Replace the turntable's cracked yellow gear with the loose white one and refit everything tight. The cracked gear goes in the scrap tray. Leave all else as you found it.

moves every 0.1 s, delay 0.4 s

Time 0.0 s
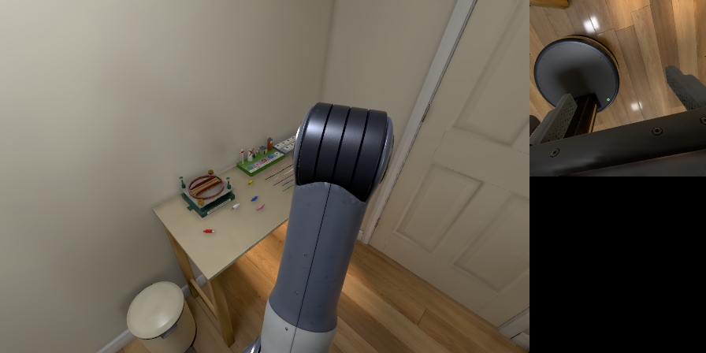C538 R547644370500600499575500566110e521534308

hold
R488495500
R470488501
R457483500
R452482498501499500500
R450482497
R451483495
R451483494
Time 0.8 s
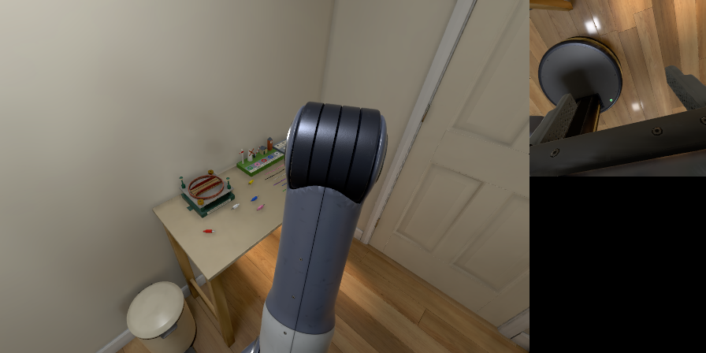C538 R539641370500600499575500566110e518533306

R450484493499500501460
R450485493500499501460
R450486493500499501460
R450487493500500501460
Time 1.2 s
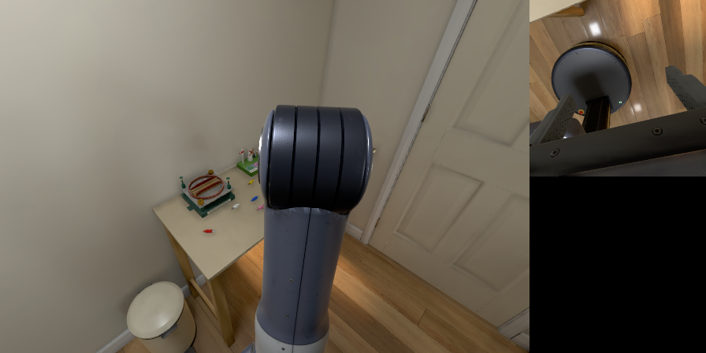C538 R518633369501600500575499566110e511530298

R449489494500500501460
R449490493499499501460
R448491493499499501463
R448493493
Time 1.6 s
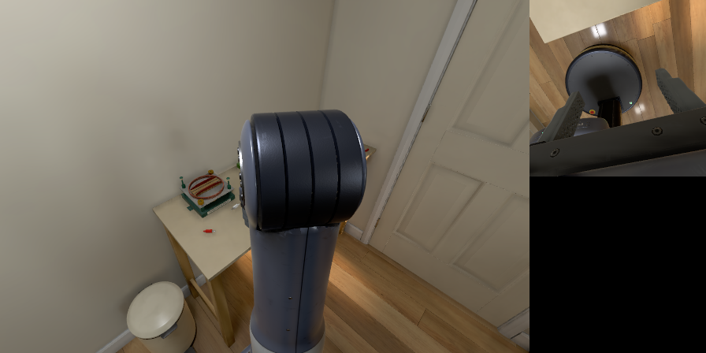C538 R496627366501600500574499567084e506529292

R449495492
R449496490
R449497489500499501500
R452498488
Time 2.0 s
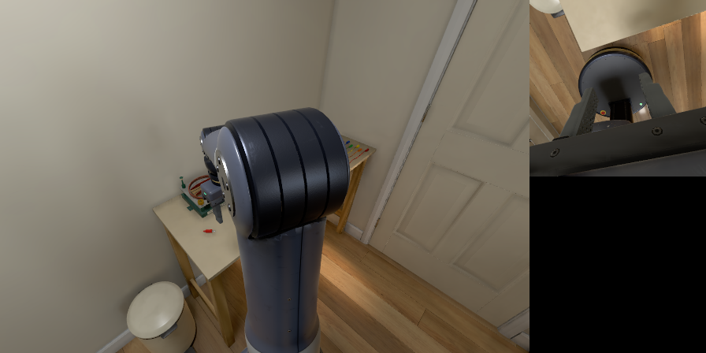C538 R473622363501600500574499567048e503529292

R459499488
R474499491
R490499496
R499500499
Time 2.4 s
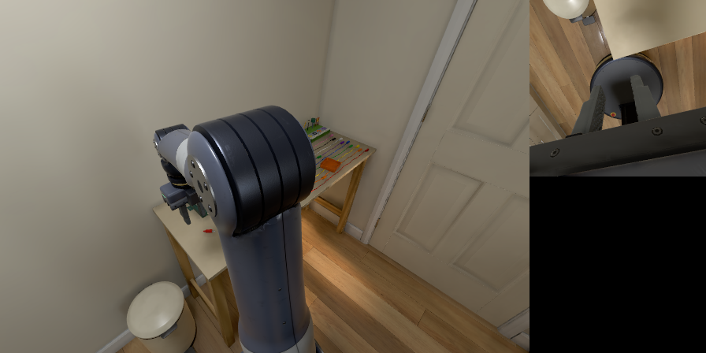C538 R451621359501600500573499568034e496530295

hold
hold
hold
hold
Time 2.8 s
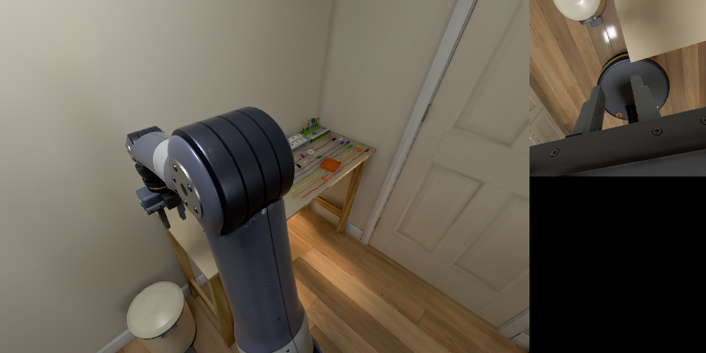C538 R441621356500600500573500568034e492531296

R502499501
hold
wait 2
B501498500
B504492500
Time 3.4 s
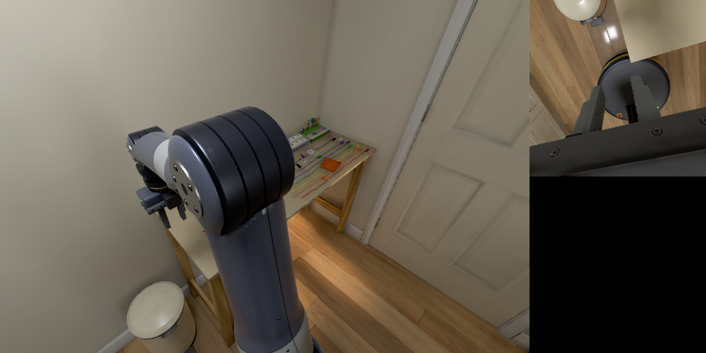C538 R441621357500600500573500568034e492531296

B508484500
R501500501 B512476500
B515469500
B518462499
B521456499
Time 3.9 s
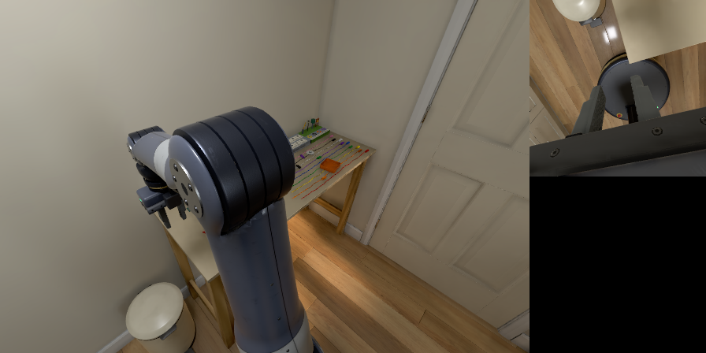C537 R441620357500600500573500568034e492531296

B524452500
B526447500
B528443499
B529440499
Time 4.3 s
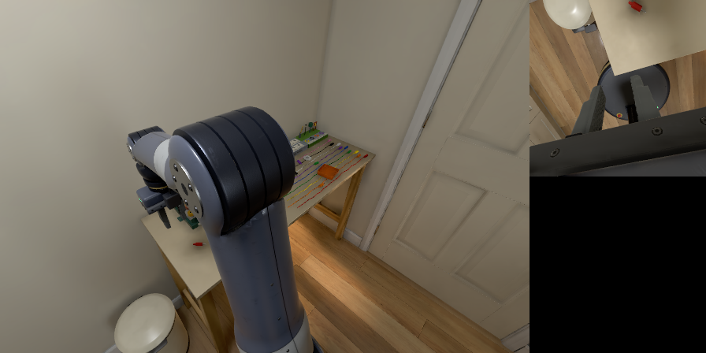C538 R441620357500600500573500568034e491531294

B530439500
B530439500
B530438499
B529439499
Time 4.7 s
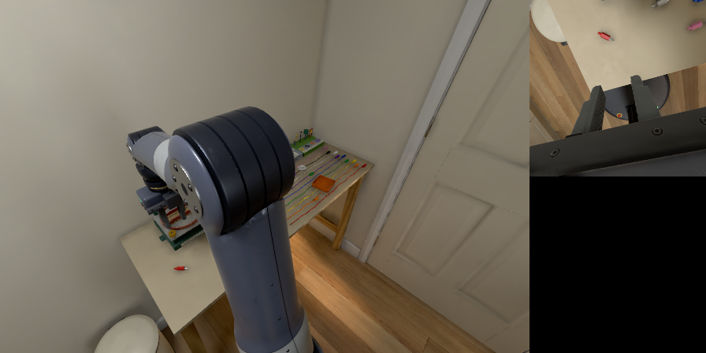C538 R441620356500600500573500568034e491531293

B527443500
B526447500
B524451500
B522455499
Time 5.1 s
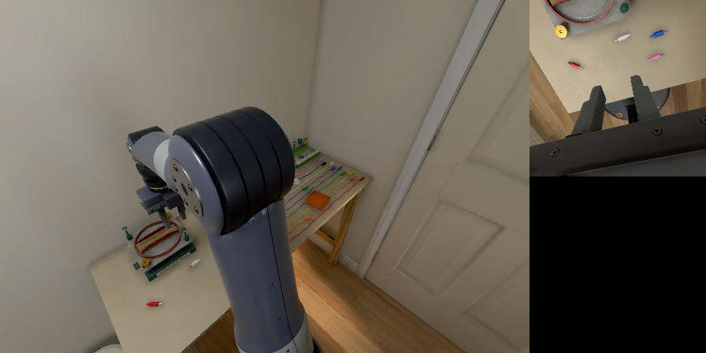C538 R441621356500600500573500568034e490531293

B520460499
B516467500
B513474500
B509482500
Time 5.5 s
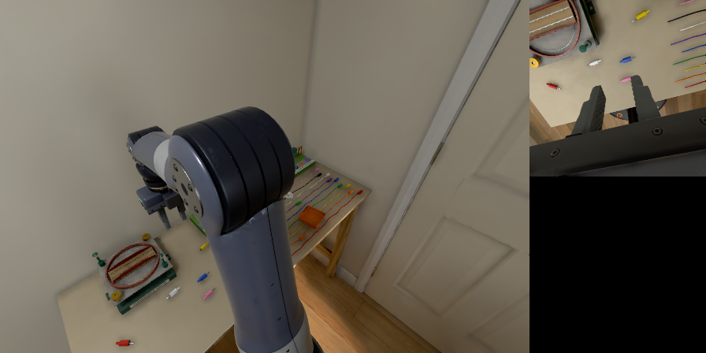C538 R441621356500600500573500568034e491531293

B505490500
hold
hold
hold
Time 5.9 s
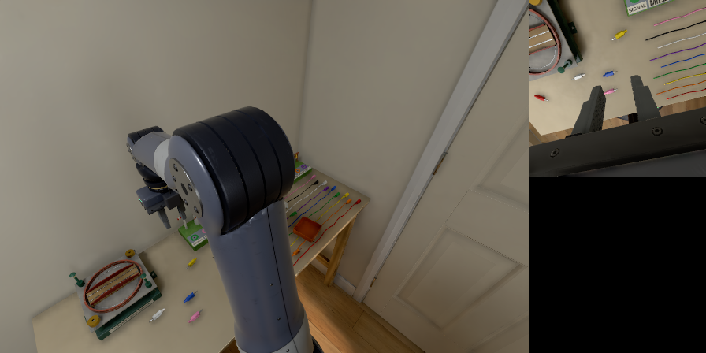C538 R441621356500600500573500568034e491531295

hold
hold
R501503500e500503500
R501510500e500510500
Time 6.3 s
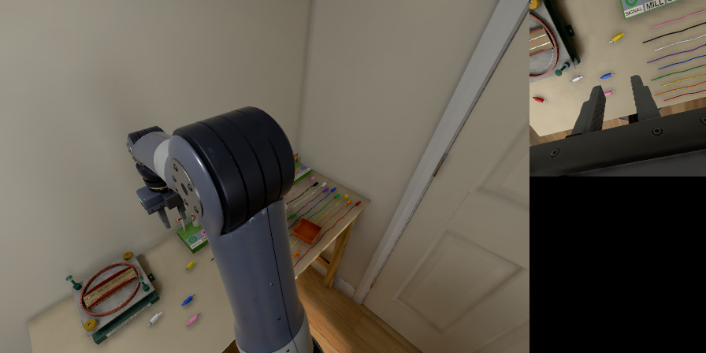C538 R441620356500600500573500568034e492531296

R501517500e500517500
R500523500e499521501
R500524500e499521501
R501522500e500520500
R501520500e500520500
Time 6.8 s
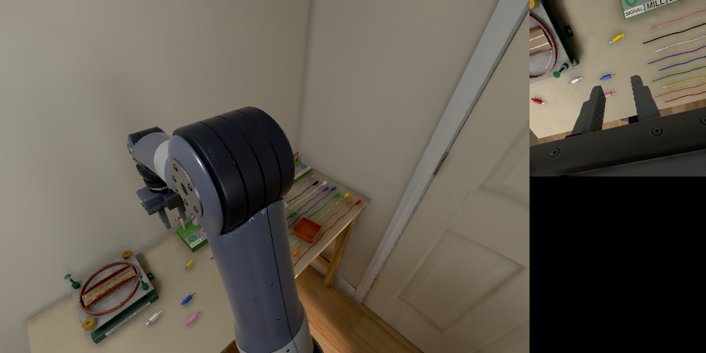C538 R441621356500600500573500568034e492530296

R501518500e500520499
R500519500e500520500
R500517500e501520499
R501511499e502518498
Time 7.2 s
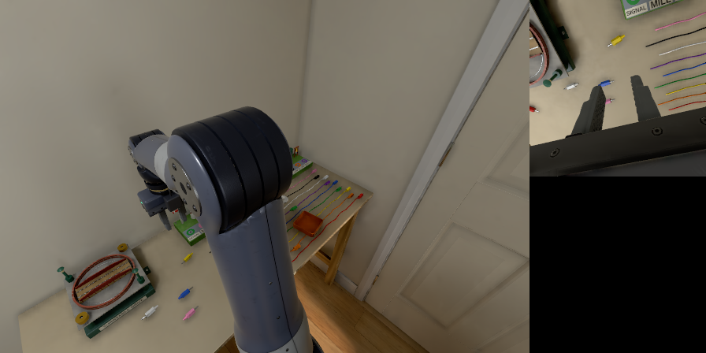C538 R441622356500600500573500568034e492530297

R501503499
hold
hold
hold
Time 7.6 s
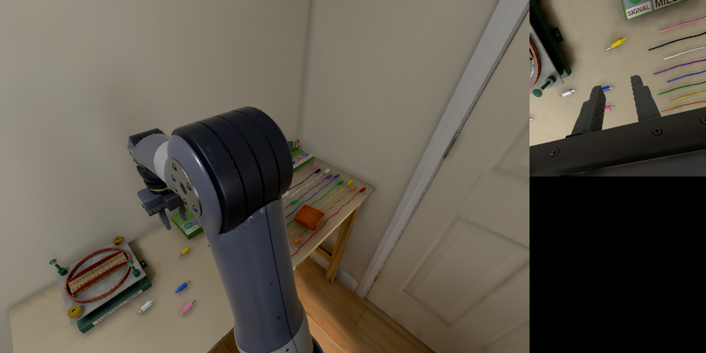C538 R441621356500600500573500568034e492530297

hold
R489502490500497500500
R476504480500493500500
R468505473500490500500
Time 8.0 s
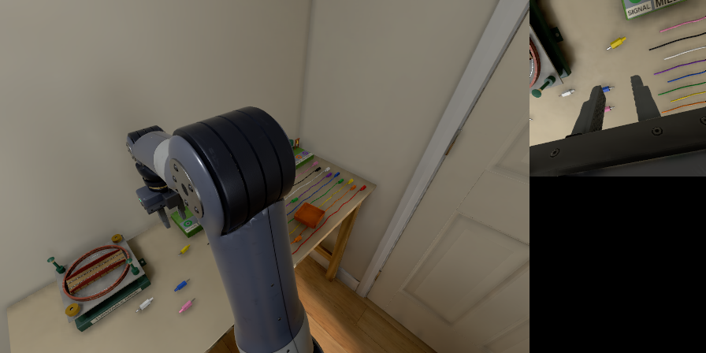C538 R441620356500600500573500568034e492531296

R465505470500489500500
R463505468500489500500
R465505470500490500500
R471505475499492501500
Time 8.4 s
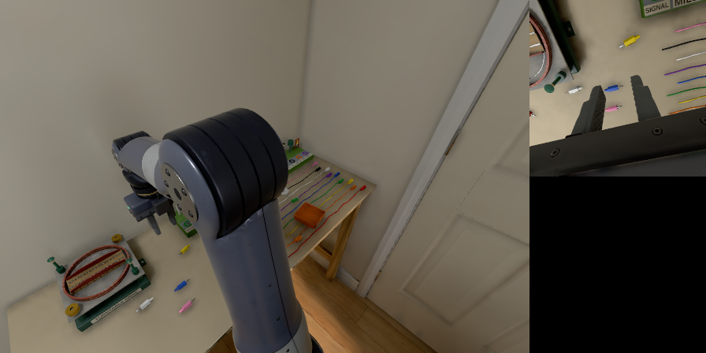C538 R434621351500600500568500573034e490532295

R479503482499494501500
R489501491
R498500497500499500500
hold
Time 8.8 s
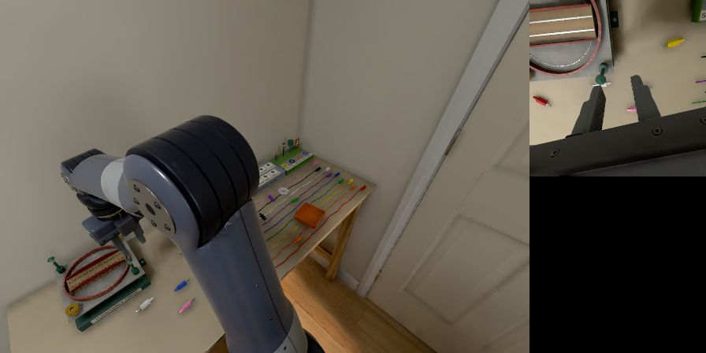C538 R418624338501600501556499583034e484533294

hold
R505500501500500501492
R508504501
R507516501
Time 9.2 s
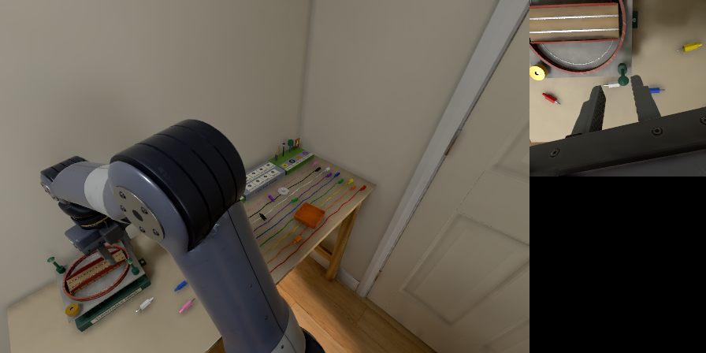C538 R414625334501600500552499585034e481534294

R503528501
R501533501
R501532500
R501525500
R501517500
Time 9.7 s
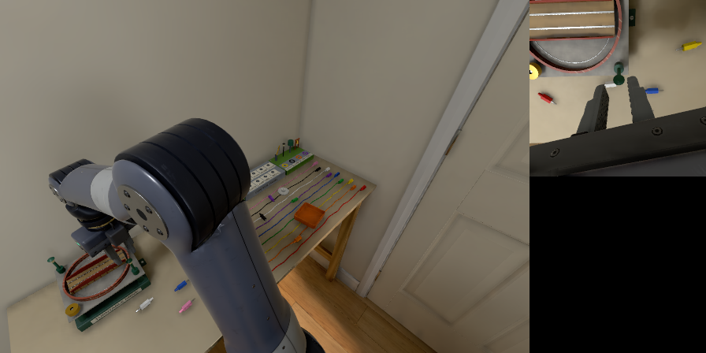C538 R416628334500600500552500585026e481534294

R501508500
hold
hold
R501499500500500500474
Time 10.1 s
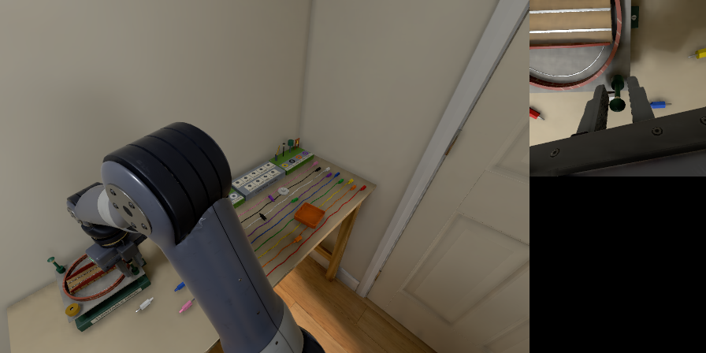C538 R416641334500600500552500585026e476536297

hold
hold
hold
hold
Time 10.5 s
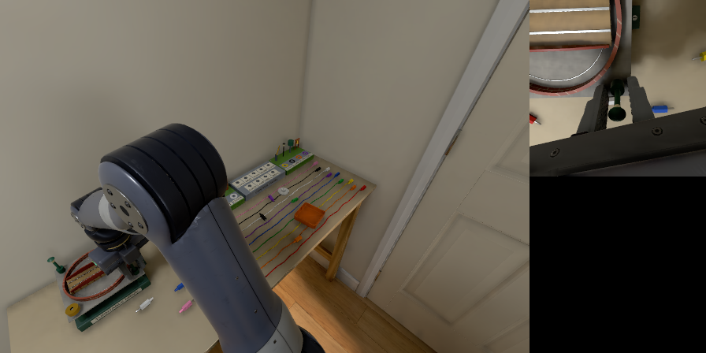C538 R416644334500600500552500585026e475537298

hold
R500497500
R500495500
R500493500
R500490500
R501489500
R501493500
R501491500
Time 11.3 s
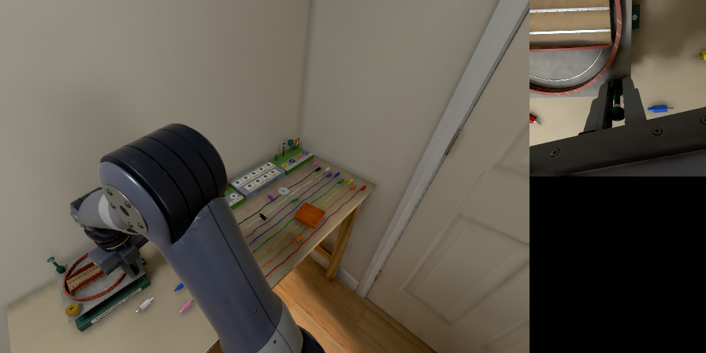C538 R416644334500600500552500585015e475537297

R501489500
R501492500
hold
hold
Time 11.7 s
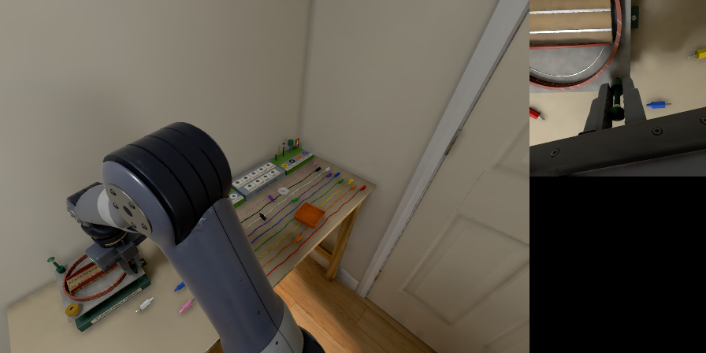C538 R416640335500600500552500585015e477536297

R516502508
R531506517
R537518521
R533531518
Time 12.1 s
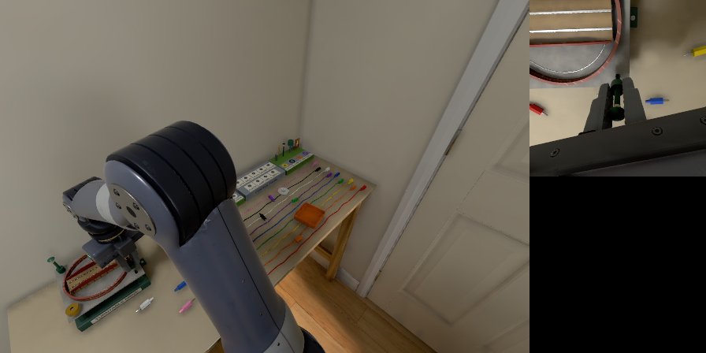C538 R416637335500600500552500585015e478535296

R522540512
R511542507
R505533503
R502520500501500500513
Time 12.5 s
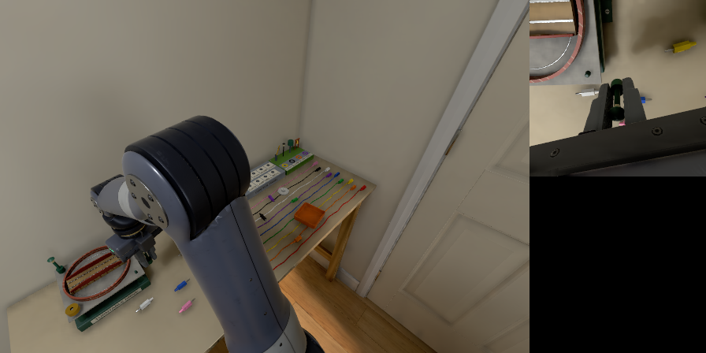C538 R427641340500600500552500585015e481534298

R501508499
hold
hold
R500500500
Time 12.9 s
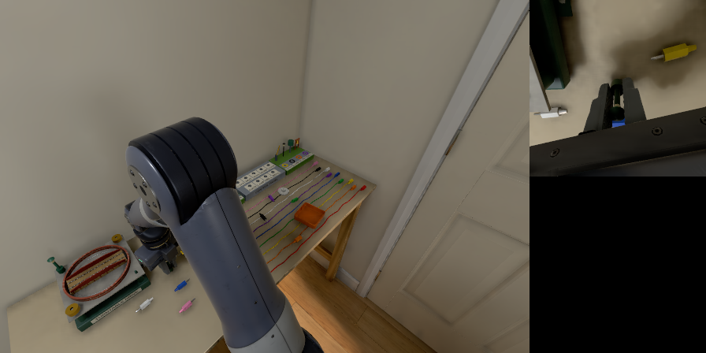C538 R433658344500600500552500585015e477538305

hold
hold
hold
R501485500
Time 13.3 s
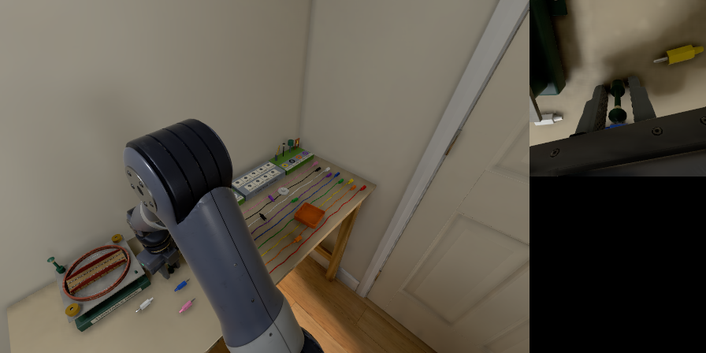C538 R433660344500600500552499585028e476539306

R501472500
R501467500
R500467500
R499469499
R494470499500501501506
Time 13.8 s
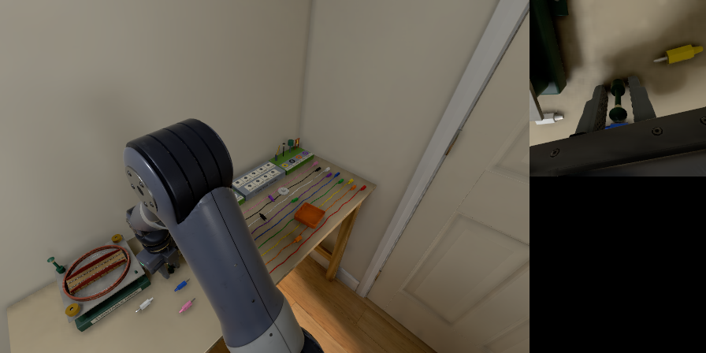C538 R433658344500600500552500585028e477538304

R478475497501502503500
R460480495502503504500
R450484493503504505500
R448487493503504505500
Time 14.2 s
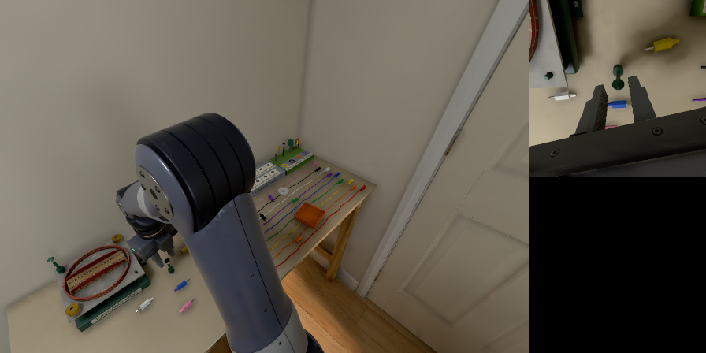C538 R433644344500600501552499585028e483534299

R448489493503504505500
R446490493503504505500
R447490493504504506500
R447491493504504506500
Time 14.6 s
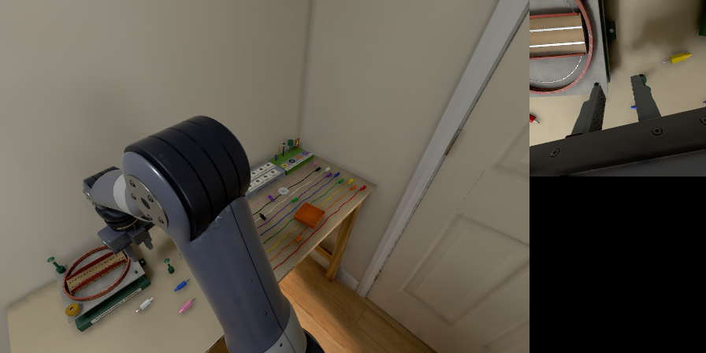C538 R417634342495600504556500583034e480535297

R447492493503504505500
R448492494503504505500
R457493495503503505500
R468495496503502504500
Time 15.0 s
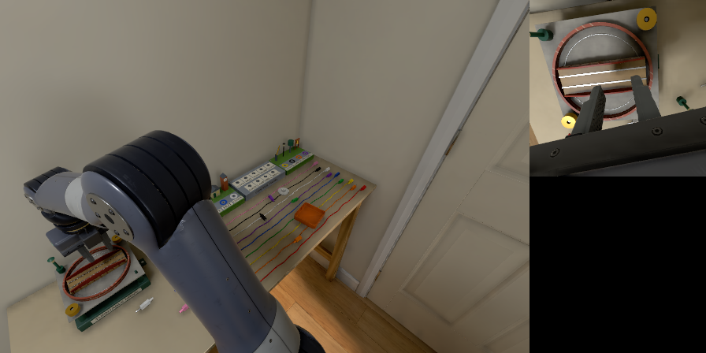C538 R393630339488599510561499579034e470539297

R483497497
hold
hold
hold
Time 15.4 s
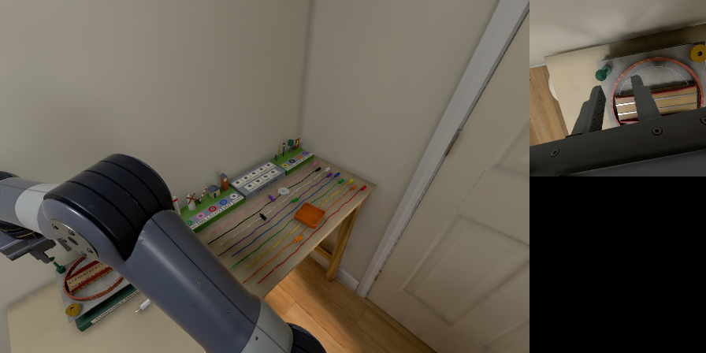C538 R371627337482597516566500575034e457547297

R502508501500500500492
R501519501
R501529501
R501532501
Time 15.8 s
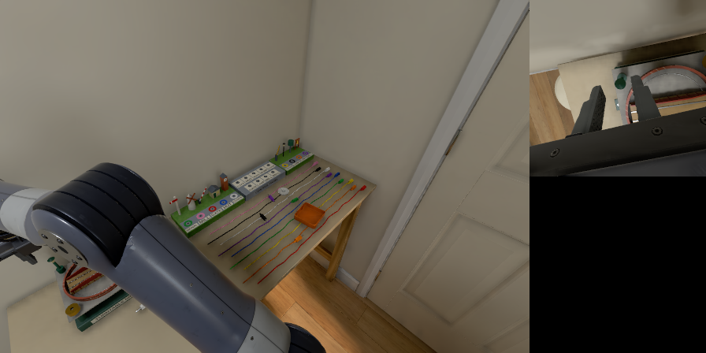C538 R366626336481597517566500575034e454549297

R501527500
R502518500
R502508500
R501502500
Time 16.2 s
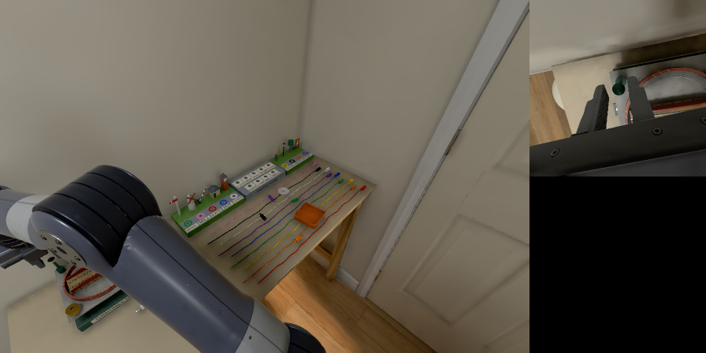C538 R366634336481597517566500575026e453550298

R501499500
R501499500500501500474
hold
hold
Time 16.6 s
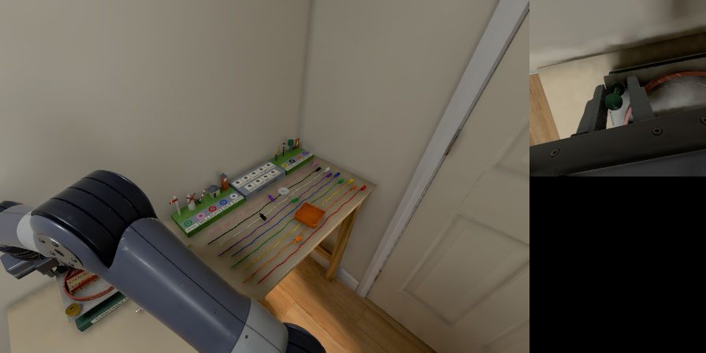C538 R367643336481597517566500575026e450552298

hold
hold
hold
hold
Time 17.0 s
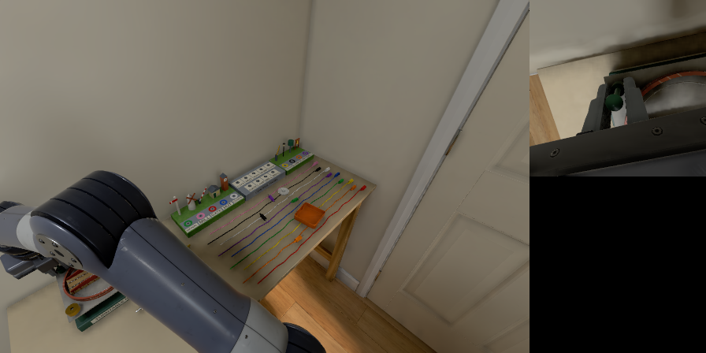C538 R366643336481597517567500574016e450553298

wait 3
R501498499
hold
hold
R501496499
R501494499
R501492499
R501489499
R502487499
R501492500
R501490501
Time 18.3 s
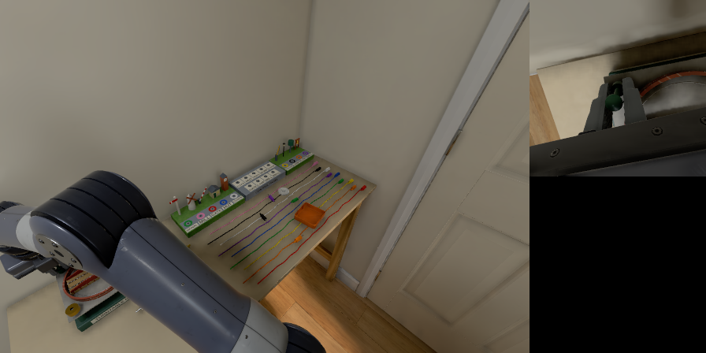C538 R367643336482597517567499574015e450553298

R501489500
R502492500
hold
hold
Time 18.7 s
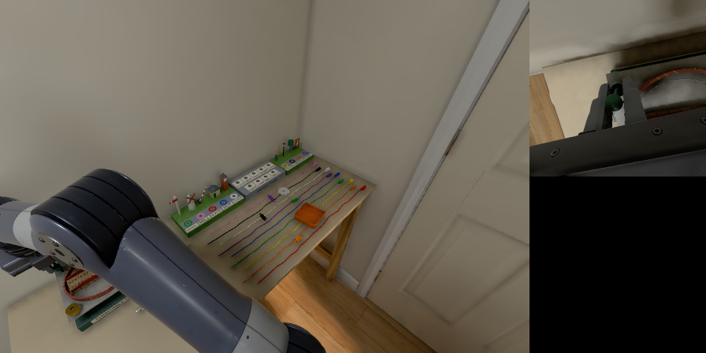C538 R366639336481597517567500574015e451552298

hold
hold
R499502486
R498506471
